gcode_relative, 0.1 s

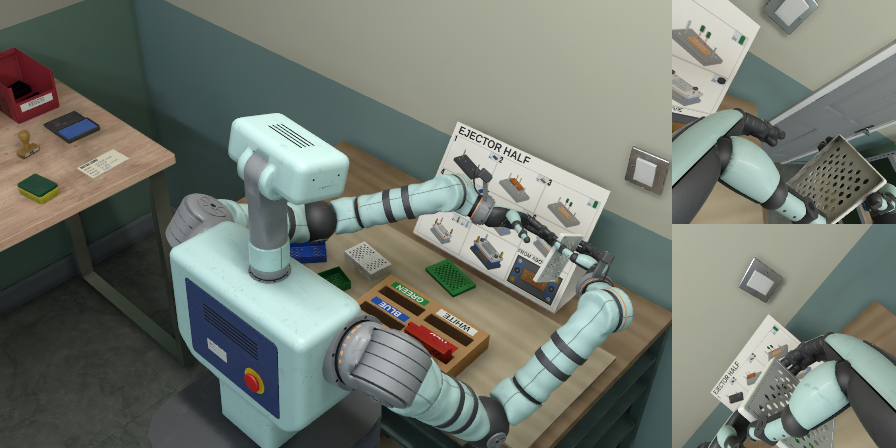R 550 -240 307, 24 97 7, 88 -18 -44, 62, tips 13 3 105, 18 77 106, 3 78 105. L 559 -173 278, -24 -97 -7, -87 18 46, 81, tips 13 9 104, 18 -86 105, 3 -88 105. Base. Camera -638 -813 1353, 55 56 -62, 70 -71 -2

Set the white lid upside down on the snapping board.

T1 G91 G1 X0.0 Y0.0 Z0.0 A0.0 B0.0 C0.0 S46.9
T2 G91 G1 X-3.4 Y-5.8 Z0.5 A-0.1 B-0.1 C0.2 S80.6
